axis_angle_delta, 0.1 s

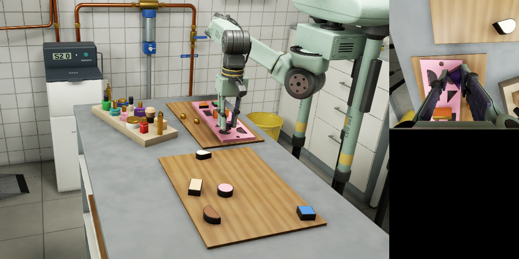R 543 84 67, 0 0 -100, 100 -3 0, 25. Base. Camera 1037 1103 545, -32 -85 -41, -94 33 5

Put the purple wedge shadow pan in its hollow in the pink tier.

position: -0.4 -2.8 -0.1; rotation: -0.01 0.03 -1.00 16.3; gripper: 1.6
